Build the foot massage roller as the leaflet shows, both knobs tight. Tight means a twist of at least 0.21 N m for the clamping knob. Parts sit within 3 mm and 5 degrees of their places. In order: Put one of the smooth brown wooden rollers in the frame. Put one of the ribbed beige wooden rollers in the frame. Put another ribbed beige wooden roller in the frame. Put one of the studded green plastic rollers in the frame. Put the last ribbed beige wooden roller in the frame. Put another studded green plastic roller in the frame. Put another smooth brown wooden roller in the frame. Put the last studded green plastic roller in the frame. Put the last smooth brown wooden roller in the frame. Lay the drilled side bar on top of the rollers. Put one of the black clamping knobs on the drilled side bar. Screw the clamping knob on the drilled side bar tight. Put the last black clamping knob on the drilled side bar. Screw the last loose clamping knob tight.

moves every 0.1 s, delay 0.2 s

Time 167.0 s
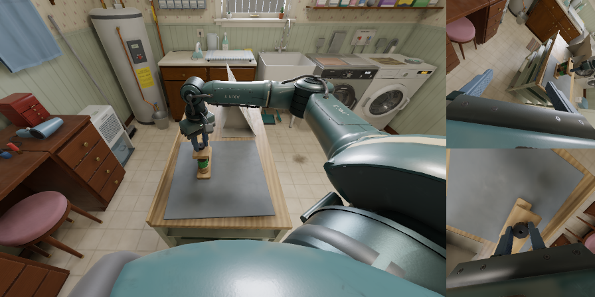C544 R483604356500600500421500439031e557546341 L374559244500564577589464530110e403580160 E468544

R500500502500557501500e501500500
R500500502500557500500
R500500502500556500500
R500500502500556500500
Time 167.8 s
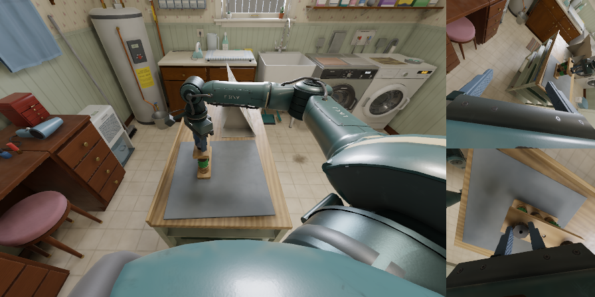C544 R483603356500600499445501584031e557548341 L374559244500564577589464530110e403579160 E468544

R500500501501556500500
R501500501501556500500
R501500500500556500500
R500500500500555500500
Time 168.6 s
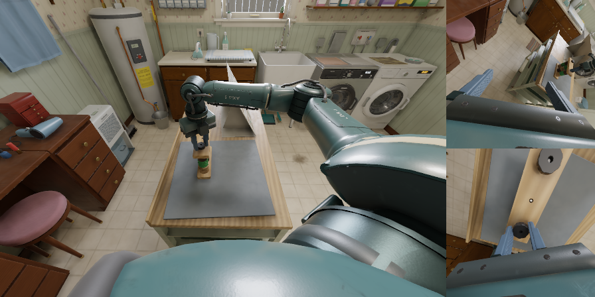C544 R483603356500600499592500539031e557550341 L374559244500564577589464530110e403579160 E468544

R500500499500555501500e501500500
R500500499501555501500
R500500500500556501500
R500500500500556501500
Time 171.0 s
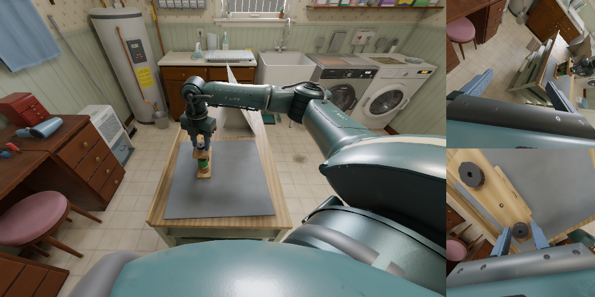C544 R483603356500600500596500472040e557550341 L374559244500564577589464530110e403579160 E468544

R500500500500445500500
R500500500500444500500
R500500500501444500500
R500500500501445500500
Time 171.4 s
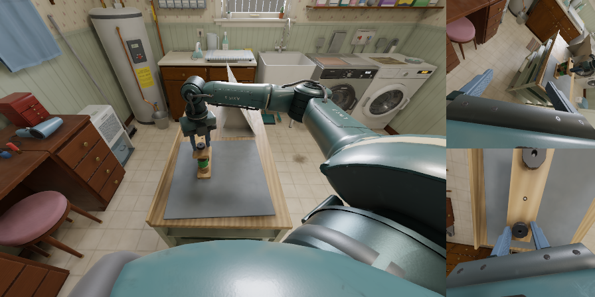C544 R484603356500600500586500550040e557549341 L374559244500564577589464530110e403579160 E468544

R500500500500445499500
R500500500500445499500
R500500500500444500500
R500500500500444500500
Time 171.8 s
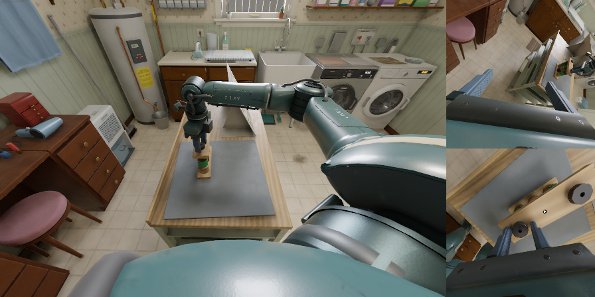C544 R483603356500600500512500599040e557548341 L374559244500564577589464530110e403579160 E468544

R500500500500445500500e499493501
R500500500500445500500
R500499501500445500500
R500500500500444499500
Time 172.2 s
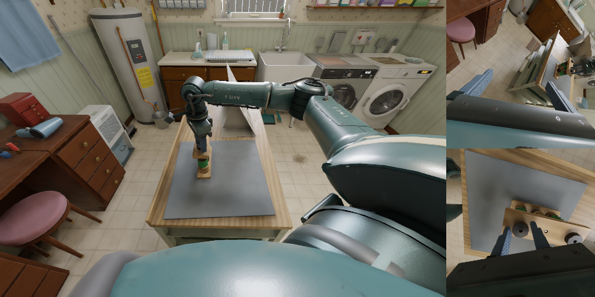C544 R483603356500600500435500576040e557546341 L374559244500564577589464530110e403579160 E468544

R500500500501444499500
R500500500501445500500
R500500500500445500500
R500500500500444499500
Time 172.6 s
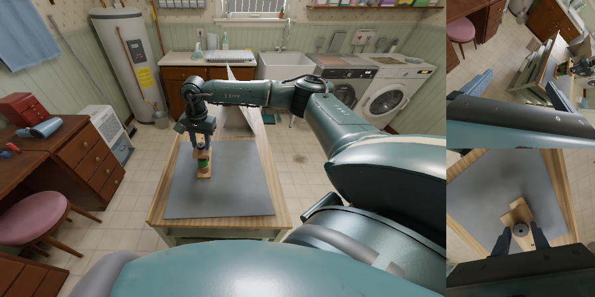C544 R483603356500600500401500514040e557546341 L374559244500564577589464530110e403579160 E468544

R500500500500444499500
R500500500500445500500
R500500500500449500500
R500500500500467500500
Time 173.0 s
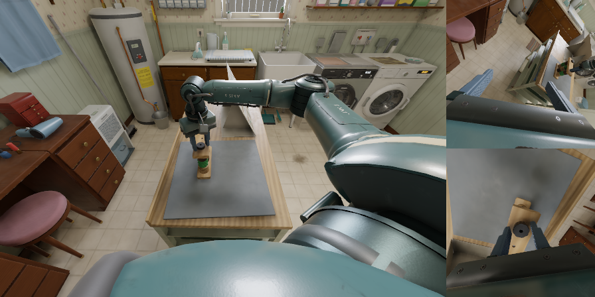C544 R483603356500600500429500430040e557545341 L374559244500564577589464530110e403579160 E468544

hold
hold
hold
R500500500500500500486
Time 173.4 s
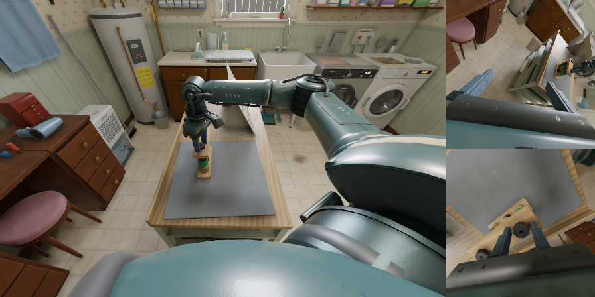C544 R483603356500600500461499408040e557545341 L374559244500564577589464530110e403579160 E468544

hold
hold
hold
hold
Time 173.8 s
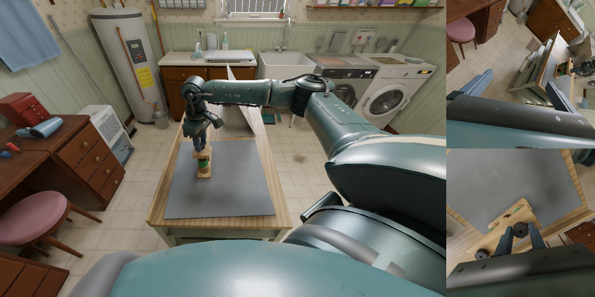C544 R483603356500600499462499408032e557545341 L374559244500564577589464530110e403579160 E468544

hold
R500500501501512500500
R500500501500534500500
R500500501500550500500
R500500501500555500500e500499500
R500500501500556500500
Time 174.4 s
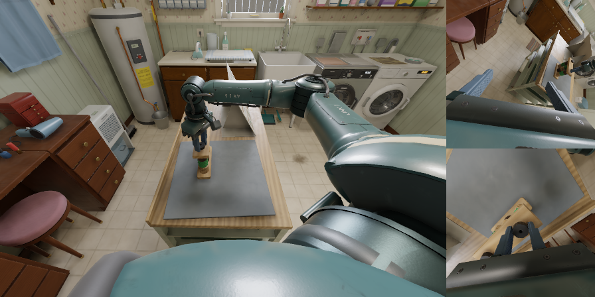C544 R483603356500600500434500425031e557546341 L374559244500564577589464530110e403579160 E468544

R500500501500556500500
R501500501500556500500
R501500501500556501500
R500500501500556501500
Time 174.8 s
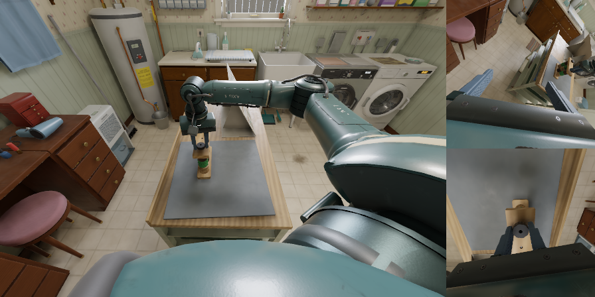C544 R483603356500600500400500497031e557546341 L374559244500564577589464530110e403579160 E468544

R500500501500556501500
R500500501500555501500
R500500501500555501500e501499500
R500500501500556500500
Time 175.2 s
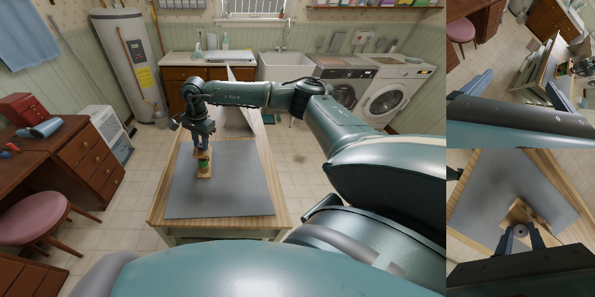C544 R484603356500600500430500571031e557548341 L374559244500564577589464530110e403579160 E468544

R500500501500556500500
R500500501500555501500
R500500501500555501500
R500500501500556500500
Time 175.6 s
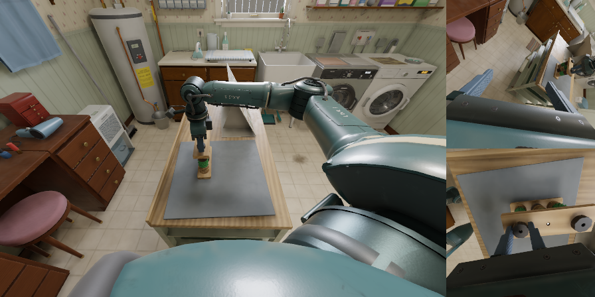C544 R483604356500600500504500600031e557548341 L374559244500564577589464530110e403579160 E468544

R500500500500556500500
R500500500500555500500
R500500500500555501500
R500500500500555501500e500501500
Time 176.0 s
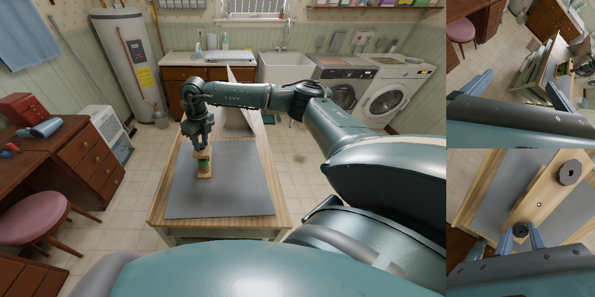C544 R484604356500600500576500565031e557549341 L374559244500564577589464530110e403579160 E468544

R500500500500556501500
R499500500500556501500
R499500500500555501500
R500500500500555501500
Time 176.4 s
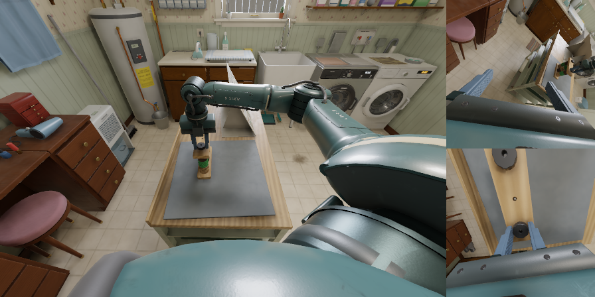C544 R484603356500600500600500499031e557550341 L374559244500564577589464530110e403579160 E468544

R500500500500556501500
R500500500500556501500e500500500
R499500500500556501500
R499500500500543501500
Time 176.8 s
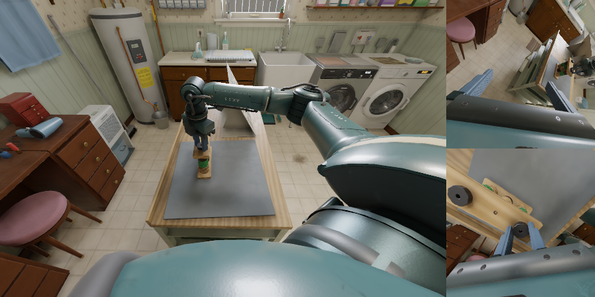C544 R484604356501600500559500419031e557551341 L374559244500564577589464530110e403579160 E468544

R499500501500521501500
hold
hold
R500500501500500500500
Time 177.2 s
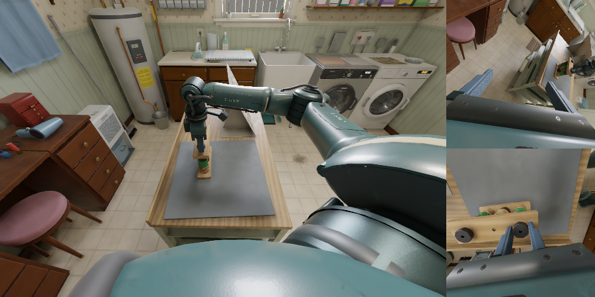C544 R483604356500600500514500401031e557552341 L374559244500564577589464530110e403579160 E468544

hold
R500500501500500500510
R500500501500500500509
hold
hold
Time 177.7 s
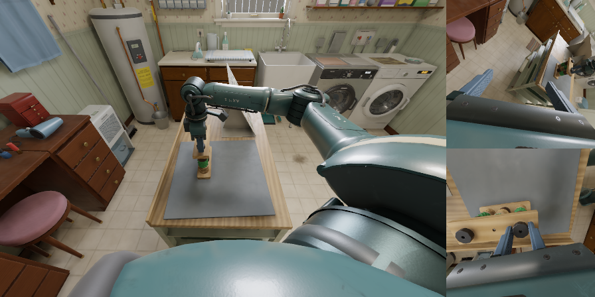C544 R483604356500600500513500401036e557552341 L374559244500564577589464530110e403579160 E468544

R501500499500487500500
R501500499500465500500
R500500500500450499500
R500500500501446499500
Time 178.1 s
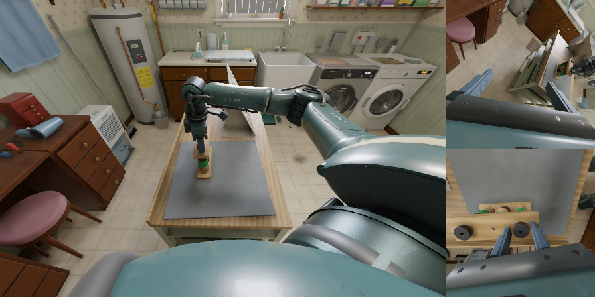C544 R484604356500600500536500407040e557552341 L374559244500564577589464530110e403579160 E468544

R500500500500445500500
R500500500500445500500
R500500500500444500500
R500500500500444500500
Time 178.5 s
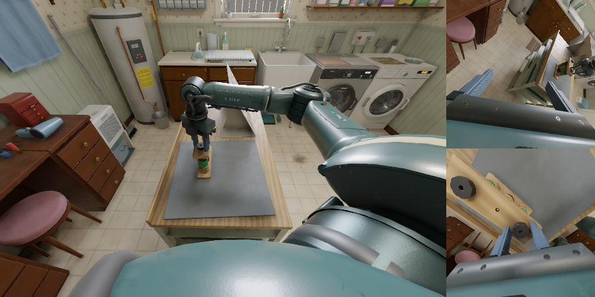C544 R483604356500600500592500461040e557551341 L374559244500564577589464530110e403579160 E468544

R500500500500445500500
R500500500501445500500
R500500500501445500500
R500500500500444499500e499494501
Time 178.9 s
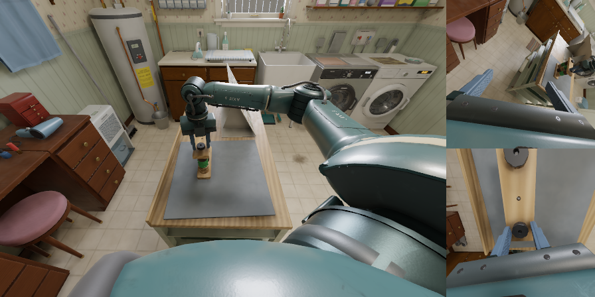C544 R483604356500600500591500541040e557550341 L374559244500564577589464530110e403579160 E468544

R500500500500444499500
R499500500500445500500
R500500500500445500500
R500500500500445500500
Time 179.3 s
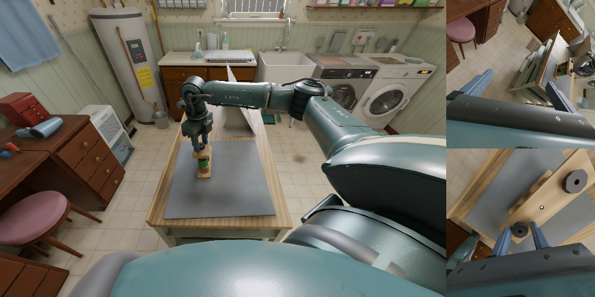C544 R483603356500600500531500595040e557548341 L374559244500564577589464530110e403579160 E468544

R500500500500445500500
R500500500501445500500
R500500500501444500500
R500500500500444499500
